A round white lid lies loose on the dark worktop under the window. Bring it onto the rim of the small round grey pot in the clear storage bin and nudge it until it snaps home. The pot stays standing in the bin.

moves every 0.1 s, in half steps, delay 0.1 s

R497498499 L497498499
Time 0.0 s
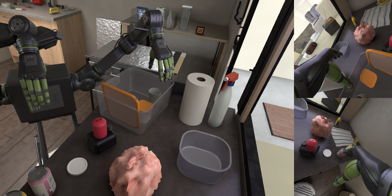C536 R415600386500600500544500410096t515488623i521606624m504606625r487607622l472604602e333575390 L517594428500600500456501590096t515512623i521394624m504394625r487393622l472396602e480594502

R497496499 L497494499
R497486499e503488501 L497486499e500488500
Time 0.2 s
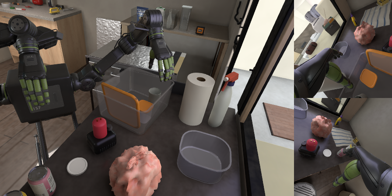C536 R415600386500600500544500410096t515488623i521606624m504606625r487607622l472604602e334575390 L517594428500600499456501590096t515512623i521394624m504394625r487393622l472396602e480594501

R498474501e503474501 L497474499e501476502
R498462501e503462501 L497460499e501464502
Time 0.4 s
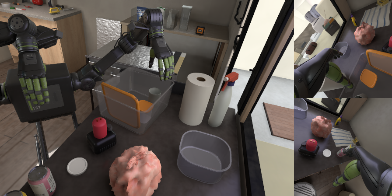C536 R415598386500600500544500410096t515488623i521606624m504606625r487607622l472604602e334574390 L517592428500600499456500590096t515512623i521394624m504394625r487393622l472396602e480592501

R497454499e503458501 L497452499e499458498
R497446499e503456503 L497446499e498454494
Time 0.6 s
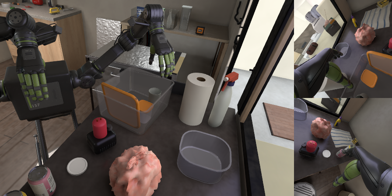C536 R415594386500600500544500410096t515488623i521606624m504606625r487607622l472604602e334570391 L517588428500600499456501590096t515512623i521394624m504394625r487393622l472396602e480589501

R497448499e504456505 L497448499e498454496
R497454499e503456503 L498454501e500458500
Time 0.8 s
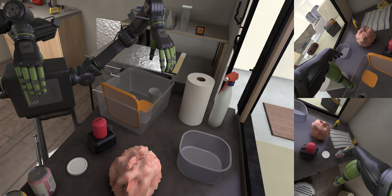C536 R415589386500600500544500410096t515488623i521606624m504606625r487607622l472604602e334566391 L517584428500600500456500590096t515512623i521394624m504394625r487393622l472396602e480583501

R497458499e503458501 L498458501e501460502
R498458501e502458499 L498456501e500460500
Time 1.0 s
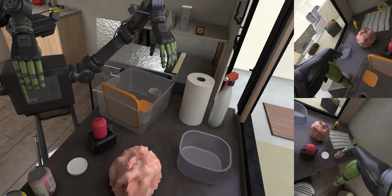C536 R415584386500600500544500410096t515488623i521606624m504606625r487607622l472604602e334561391 L517579428500600500456500590096t515512623i521394624m504394625r487393622l472396602e479578500

R498456501e503458501 L497454499e500458500
R496460500e502458499 L496458500e503462501
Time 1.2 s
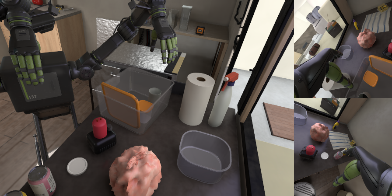C536 R415579386500600500544500410096t515488623i521606624m504606625r487607622l472604602e334556391 L517573428500600499456501590096t515512623i521394624m504394625r487393622l472396602e479574500

R496460500e500458500 L496458500e503462501
R497460499e502458499 L498458501e501460502
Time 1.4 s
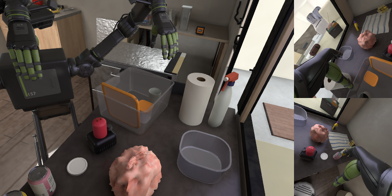C536 R415575386500600500544500410096t515488623i521606624m504606625r487607622l472604602e334552391 L517569428500600500456500590096t515512623i521394624m504394625r487393622l472396602e479570500

R498456501e503458501 L498456501e500458500
R498456501e503458501 L496454500e500458500
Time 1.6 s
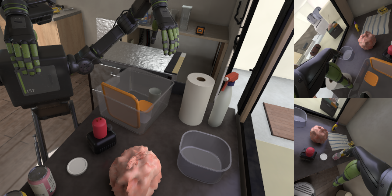C536 R415571386500600500544500410096t515488623i521606624m504606625r487607622l472604602e334547391 L517565428500600500456500590096t515512623i521394624m504394625r487393622l472396602e479565501

R496456502e503456501 L496454500e502458499
R496456500e500456500 L496456500e503460501
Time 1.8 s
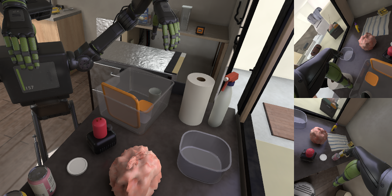C536 R415565386500600500544500410096t515488623i521606624m504606625r487607622l472604602e334543391 L517559428500600499456500590096t515512623i521394624m504394625r487393622l472396602e479560500

R496460500e500458500 L498460501e503462503
R496468500e499460498 L498466501e505466507
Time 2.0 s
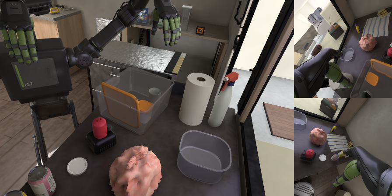C536 R415561386500600500544500410096t515488623i521606624m504606625r487607622l472604602e334538391 L517555428500600500456500590096t515512623i521394624m504394625r487393622l472396602e480556501

R496480502e501472497 L496478502e505478507
hold
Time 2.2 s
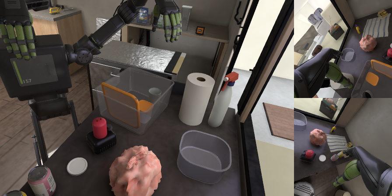C536 R415559386500600500544500410096t515488623i521606624m504606625r487607622l472604602e333534391 L517553428500600500456500590096t515512623i521394624m504394625r487393622l472396602e480552501

hold
R496496502
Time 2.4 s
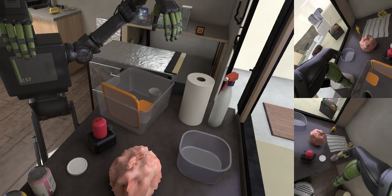C536 R415558386500600500544500410096t515488623i521606624m504606625r487607622l472604602e333532390 L517552428500600500456500590096t515512623i521394624m504394625r487393622l472396602e480551502

hold
hold
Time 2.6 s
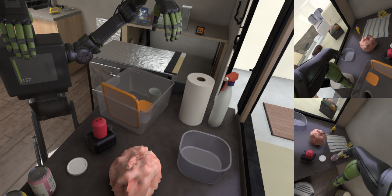C536 R415558386500600500544500410096t515488623i521606624m504606625r487607622l472604602e333533390 L517552428500600500456500590096t515512623i521394624m504394625r487393622l472396602e480551502

hold
Lr500504501
Li501500500m501500500r500524499l501512505
Li502500500m502500500r501557481l505543504
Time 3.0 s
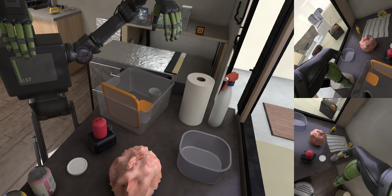C536 R415558386500600500544500410096t515488623i521606624m504606625r487607622l472604602e333533390 L517552428500600500456500590096t515512623i521394624m504394625r487394622l472396602e480551501

Li502500500r502559455l507562480
Lr502537451l505549456
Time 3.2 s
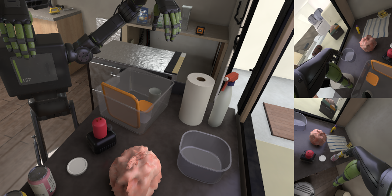C536 R415558386500600500544500410096t515488623i521606624m504606625r487607622l472604602e333533390 L517552428500600500456500590096t515512623i522395624m505394625r487424619l474414608e480551501

Ll502520459
Ll500501478
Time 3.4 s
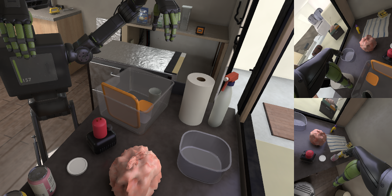C536 R415558386500600500544500410096t515488623i521606624m504606625r487607622l472604602e333533390 L517552428500600500456500590096t515512623i523395624m506394625r489460581l478460584e480551501

Lr501500498l501500495
Lr501500498l501500498
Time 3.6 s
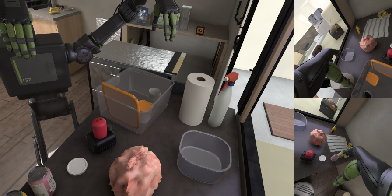C536 R415558386500600500544500410096t515488623i521606624m504606625r487607622l472604602e333533390 L517552428500600500456500590096t515512623i523394624m506394625r489461571l478461564e480551501

L497496503l501500498
L497496508r500500498
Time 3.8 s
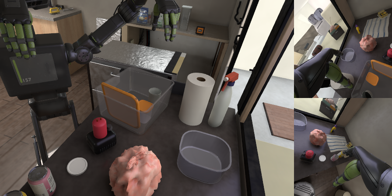C536 R415558386500600500544500410096t515488623i521606624m504606625r487607622l472604602e333533390 L517552428500600500456500590096t515512623i523394624m506394625r490461569l479462562e480551501

L497494514497500499500r500500498l500500498
L500494522496500500500
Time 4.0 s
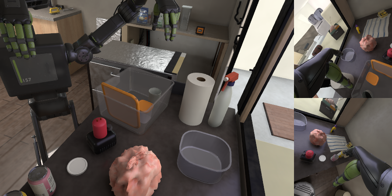C536 R415558386500600500544500410096t515488623i521606624m504606625r487607622l472604602e333533390 L517552428500600500456500590096t515512623i523394624m506394625r490461569l479461561e480551502

L501492528496500500500
L500490532494500500500r500499499e498508522
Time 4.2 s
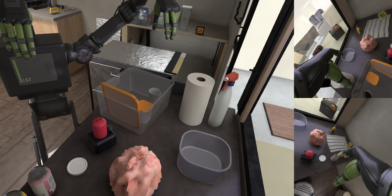C536 R415558386500600500544500410096t515488623i521606624m504606625r487607622l472604602e334533390 L517551431500600497456502590096t515512623i523394624m506394625r490461567l479461560e480552503

L500492537494500500500e496510528
L500492541492502501500e499516529
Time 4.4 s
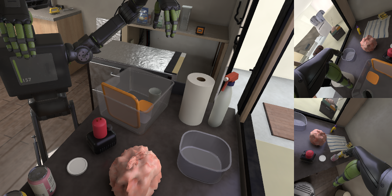C536 R415558386500600500544500410096t515488623i521606624m504606625r487607622l472604602e334532390 L518550435500600495456504590096t515512623i523394624m506394625r490460567l479461560e480553506

L500494546492502501500e502522530
L501494549492502501500e502524532
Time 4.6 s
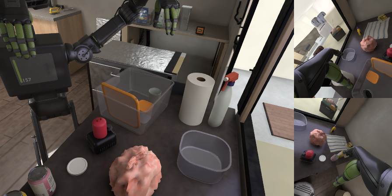C536 R415558386500600500544500410096t515488623i521606624m504606625r487607622l472604602e333533390 L518550439499600492457507590096t515512623i523394624m506394625r490460566l479461560e480555509

L499496550490502502500e502528532
L499500550490504502500e502532532
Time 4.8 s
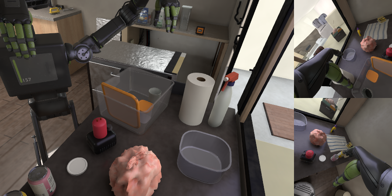C536 R415558386500600500544500410096t515488623i521606624m504606625r487607622l472604602e333532390 L519550443499599490457509590096t515512623i523394624m506394625r490460566l479461560e480558512

L497502551488506503500e506538530
L497504549487508501500e506540530
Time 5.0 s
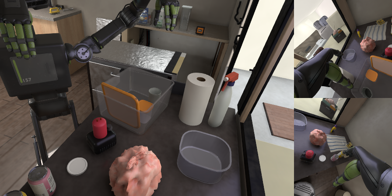C536 R415558386500600500544500410096t515488623i521606624m504606625r487607622l472604602e333533390 L519550450498599484458513590096t515512623i523394624m506394625r490460566l479461560e480561516

L496508547487508501500e504546531
L495510545487510501500e506548526
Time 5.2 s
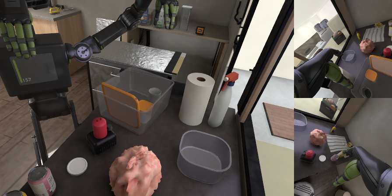C536 R415558386500600500544500410096t515488623i521606624m504606625r487607622l472604602e333533390 L519550454497598481460517590096t515512623i523394624m506394625r490460566l479461560e481566519

L494510542485512500500e510548520
L492514534485514500500e512550514
